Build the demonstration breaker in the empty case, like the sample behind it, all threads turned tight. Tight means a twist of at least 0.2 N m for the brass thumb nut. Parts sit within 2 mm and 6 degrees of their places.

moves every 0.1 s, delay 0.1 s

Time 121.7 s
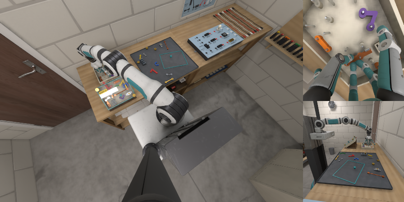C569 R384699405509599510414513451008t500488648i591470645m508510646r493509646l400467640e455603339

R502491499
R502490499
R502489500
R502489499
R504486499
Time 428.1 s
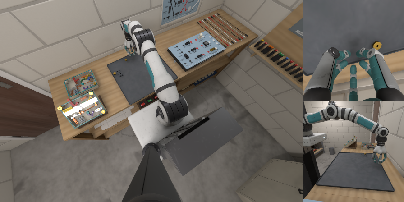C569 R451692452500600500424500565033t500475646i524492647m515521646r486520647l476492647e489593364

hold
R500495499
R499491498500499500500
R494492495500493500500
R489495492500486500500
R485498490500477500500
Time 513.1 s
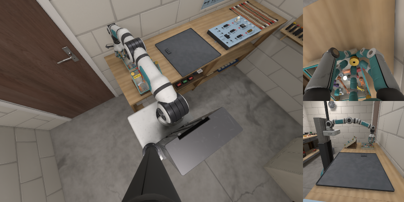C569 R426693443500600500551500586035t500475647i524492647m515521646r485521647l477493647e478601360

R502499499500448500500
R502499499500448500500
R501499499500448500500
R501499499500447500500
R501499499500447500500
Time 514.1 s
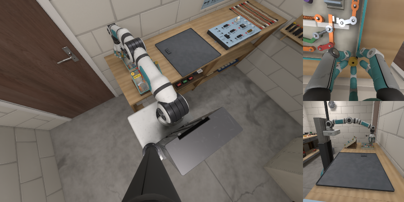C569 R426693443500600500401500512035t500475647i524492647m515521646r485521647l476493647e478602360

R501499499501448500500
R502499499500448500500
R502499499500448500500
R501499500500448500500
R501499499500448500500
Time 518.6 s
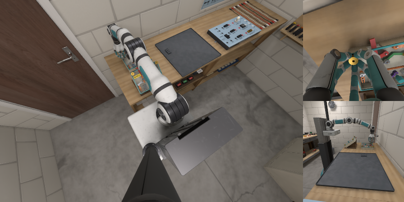C569 R427694443500600500572500431017t500480646i518489647m508514646r496513645l485499646e478601360

Ri483514489m489489491r500483492l520491490
hold
R501499499500500500500i483515489m489488491r498483492l520490490
Ri483516489r498482492
Rt500512493i483517488
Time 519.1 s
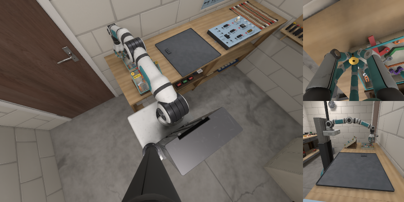C569 R426694443500600500571500429017t500480646i518490647m509513646r495512645l485497646e478601360

R502499500
Ri483517488m489487490r498482492l516500491
R501499499500500500500
Rm489486490l516502491
hold
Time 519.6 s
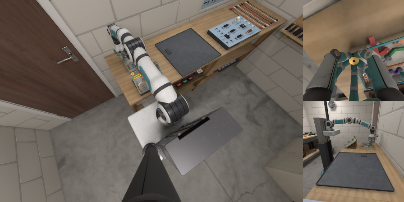C569 R426694443500600500572500430017t500480646i519491647m509514646r494513646l487492646e478601359

Ri483518487m490485490l515503491
Rt500510495i485515489m492487491r499484492l513503492
Rt500504498i493506496m496494497r500494497l506501497
R502499499t500499500i500499500m499500500r500499500l500499500
Rm500501500r499500500l500499500
Rt500499500i501501500r499500500l499499500
Ri501501500r499500500
Rt500498500i502501500m501502500r498501500l498499500
Rt500494500i506500500m505506500r494506500l493498500
Rt500492500i507502500m506507500r491509500l490499500
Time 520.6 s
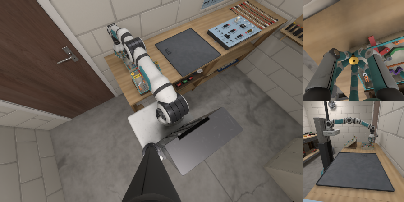C569 R426694443500600500571500430023t500477646i521489647m511516646r492515646l484491647e478601359

Rt500495500i507502499r493507500l491500500
Rt500499500i506502500m502503500l495501500
Rt500502500i502501500m501501500r498501501
Ri499500500l499501500
Ri497500500
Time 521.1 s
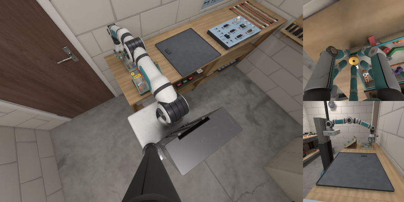C569 R426694443500600500571500429038t500472646i528492646m516522646r484522647l475491646e478601359

hold
hold
R501495500500501500500
R502490501
R502486501500501500500
R502482500
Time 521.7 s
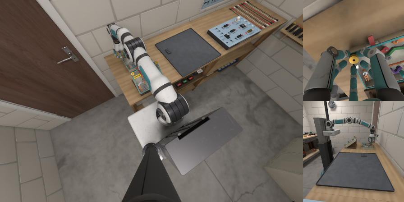C569 R427691443500600500570499429038t500473646i526492646m516522646r484522647l475491646e478600359

R501477499
R501473499
R502465498
R503457497
R505455494
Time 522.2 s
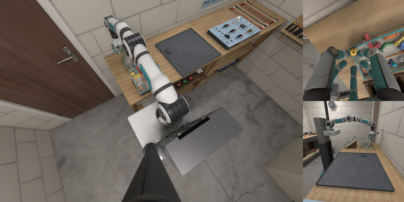C569 R427676443500600500570500428038t500473646i526492646m516522646r484522647l475491646e479590357

R506458492
R508465489
R510471486
R512478482
R514485479
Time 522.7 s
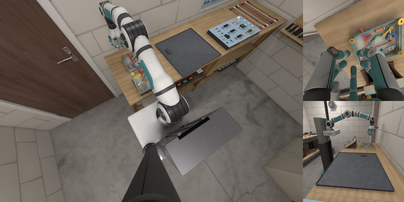C569 R430657437500600500570500428038t500473646i526492646m516522646r484522647l475491646e483572351

R513492479
R512496481
R509498487500500500500
R505499494
R503500497
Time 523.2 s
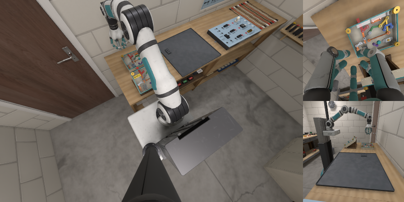C569 R435654429500600500570500428038t500473646i526492646m516522646r484522647l475491646e487561345

hold
hold
hold
hold
hold
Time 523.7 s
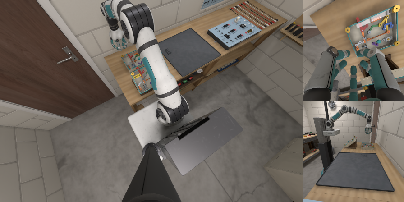C569 R436654428500600500570500428038t500473646i526492646m516522646r484522647l475491646e487561345

hold
hold
hold
hold
hold
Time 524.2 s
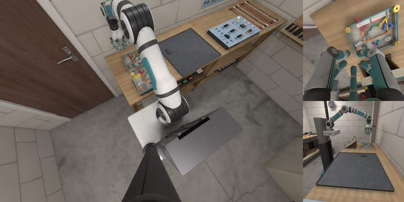C569 R436655428500600500570500428038t500473646i526492646m516522646r484522647l475491646e487561345

done
